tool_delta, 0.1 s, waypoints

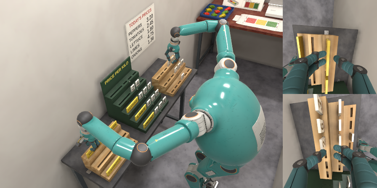R 148 1016 1422, -10 99 6, 83 11 -54, 18, tips 0 -18 146, 12 17 147, -12 17 147. L -339 1015 707, -13 99 8, -83 -16 53, 18, tips 0 18 145, 12 -17 147, -12 -17 146. Base. Camera 1191, -5 68 73, 100 7 0

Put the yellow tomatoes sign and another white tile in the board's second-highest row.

R553519512498501500499t500501500i500500500m500500500 L500500500500500500499t500499500i500501500m500501500 B499500500
